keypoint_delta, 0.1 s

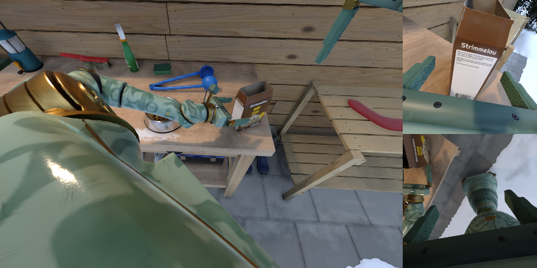R 241 136 214, 0 100 0, 67 0 -75, 110. L 139 446 433, 86 32 40, 42 0 -91, 110. Camera 1432, 0 81 58, 100 -1 0

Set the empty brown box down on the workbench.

L456474492498509500498508500
